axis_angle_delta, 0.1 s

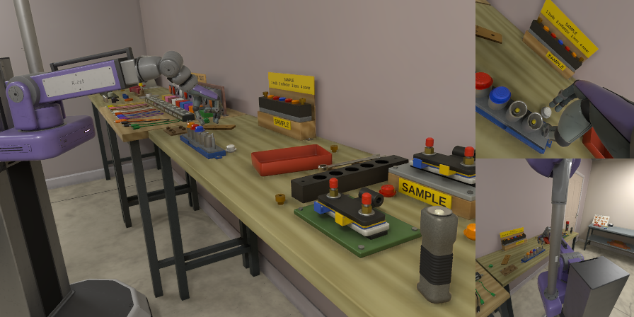R 643 53 119, 0 0 -100, 84 54 0, 33, tips 15 24 122, 24 71 123, 7 71 123, -8 31 78, -18 32 70. Base. Camera 963 -1273 387, -17 94 -29, 99 15 -8

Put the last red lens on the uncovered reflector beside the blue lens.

position: -0.1 0.0 0.0; gripper: 3.3; thumb: 0.0 0.0 0.0; index: 0.0 0.0 0.0; middle: 0.0 0.0 0.0; ring: 0.0 0.0 0.0; little: 0.0 0.0 0.0
base: 2.9 -4.1 -0.1
